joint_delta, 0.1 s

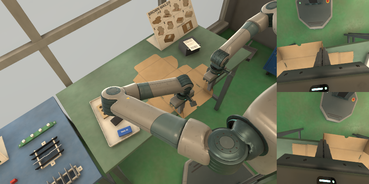R joints 86 36 -111 129 72 -74 91, 435 -143 907, 1 0 -100, -9 100 0, 2. L joints 84 30 -109 130 71 -78 109, 413 101 908, 1 0 -100, -9 100 0, 2. Torso joints 792. Base. Camera 21 477 1869, 55 -21 -81, -51 -85 -13

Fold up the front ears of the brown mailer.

R500509491527492499533498 L496494500509498502496498 B500500500
